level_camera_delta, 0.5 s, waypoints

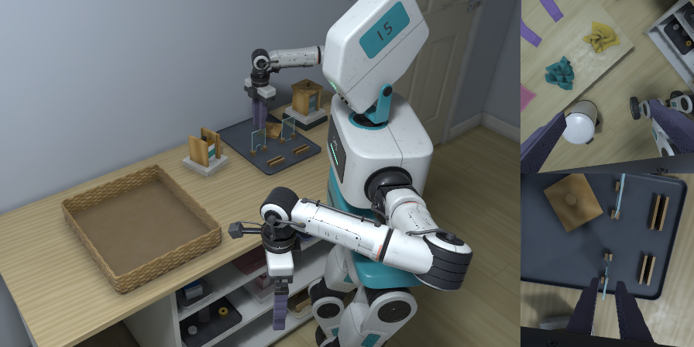R 13 1054 1708, 0 100 0, 63 0 -78, 26. L 47 904 749, 0 100 0, -8 0 100, 128. Base. Camera 1196, 1 60 80, 100 -2 0

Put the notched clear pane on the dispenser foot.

R499545501500501500500 B500500500
